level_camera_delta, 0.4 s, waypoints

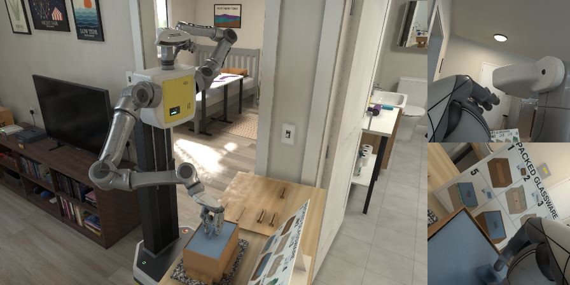R -6 758 876, -5 92 -39, 91 -12 -39, 9, tips 16 32 134, 17 68 135, 7 48 74, -11 44 66. L -173 225 1612, -22 48 -85, -75 47 46, 104, tips 9 10 133, 25 -112 135, 6 -113 135, -11 -113 131. Camera 904, 0 41 91, 100 0 0

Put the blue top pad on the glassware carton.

R497456508500499499501t500499500i500502500m500500504r500500505 L500500500t500500500m500500500
